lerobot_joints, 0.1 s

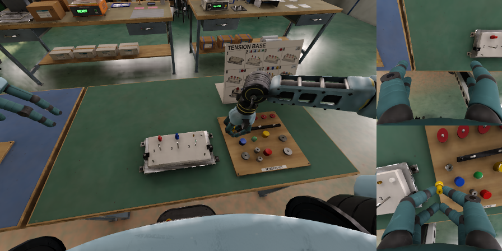R joints 106 63 -116 123 -90 77 -23, 399 -235 107, 0 -1 -100, -16 -99 1, 6, tips 18 -10 130, 19 12 130, -19 6 129, -19 -6 129. L joints 109 80 -80 113 -75 115 -54, 378 361 311, 0 0 -100, 0 -100 0, 112, tips 19 66 131, 19 -66 131, -19 -66 131, -19 66 131. Torso joints 689. Base. Camera 125 -9 571, 57 -8 -81, -13 -99 0
{"right_j1.pos": 106.2, "right_j2.pos": 63.1, "right_j3.pos": -115.6, "right_j4.pos": 122.6, "right_j5.pos": -90.1, "right_j6.pos": 77.0, "right_j7.pos": -22.7, "right_grip.pos": 5, "right_thumb_x.pos": 18.3, "right_thumb_y.pos": -10.4, "right_thumb_z.pos": 130.4, "right_index_x.pos": 18.6, "right_index_y.pos": 11.6, "right_index_z.pos": 130.4, "right_middle_x.pos": -18.6, "right_middle_y.pos": 6.1, "right_middle_z.pos": 128.7, "right_ring_x.pos": -18.6, "right_ring_y.pos": -6.1, "right_ring_z.pos": 128.7, "left_j1.pos": 108.8, "left_j2.pos": 79.8, "left_j3.pos": -80.0, "left_j4.pos": 112.7, "left_j5.pos": -75.0, "left_j6.pos": 114.8, "left_j7.pos": -53.5, "left_grip.pos": 100, "left_thumb_x.pos": 18.6, "left_thumb_y.pos": 66.1, "left_thumb_z.pos": 131.0, "left_index_x.pos": 18.6, "left_index_y.pos": -66.1, "left_index_z.pos": 131.0, "left_middle_x.pos": -18.6, "left_middle_y.pos": -66.1, "left_middle_z.pos": 131.0, "left_ring_x.pos": -18.6, "left_ring_y.pos": 66.1, "left_ring_z.pos": 131.0, "t1.pos": 688.7, "forward.pos": 0.0, "left.pos": 0.0, "turn_left.pos": 0.0}

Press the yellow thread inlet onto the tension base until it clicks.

{"right_j1.pos": 104.2, "right_j2.pos": 46.6, "right_j3.pos": -111.1, "right_j4.pos": 116.8, "right_j5.pos": -86.0, "right_j6.pos": 76.1, "right_j7.pos": 11.7, "right_grip.pos": 0, "right_thumb_x.pos": 18.3, "right_thumb_y.pos": -3.6, "right_thumb_z.pos": 127.9, "right_index_x.pos": 18.6, "right_index_y.pos": 0.2, "right_index_z.pos": 125.8, "right_middle_x.pos": -18.6, "right_middle_y.pos": -0.9, "right_middle_z.pos": 125.6, "right_ring_x.pos": -18.6, "right_ring_y.pos": 1.0, "right_ring_z.pos": 125.6, "left_j1.pos": 108.8, "left_j2.pos": 79.9, "left_j3.pos": -80.0, "left_j4.pos": 112.7, "left_j5.pos": -75.0, "left_j6.pos": 114.7, "left_j7.pos": -53.6, "left_grip.pos": 100, "left_thumb_x.pos": 18.6, "left_thumb_y.pos": 66.1, "left_thumb_z.pos": 131.0, "left_index_x.pos": 18.6, "left_index_y.pos": -66.1, "left_index_z.pos": 131.0, "left_middle_x.pos": -18.6, "left_middle_y.pos": -66.1, "left_middle_z.pos": 131.0, "left_ring_x.pos": -18.6, "left_ring_y.pos": 66.2, "left_ring_z.pos": 131.0, "t1.pos": 688.9, "forward.pos": -0.2, "left.pos": -0.2, "turn_left.pos": 0.0}
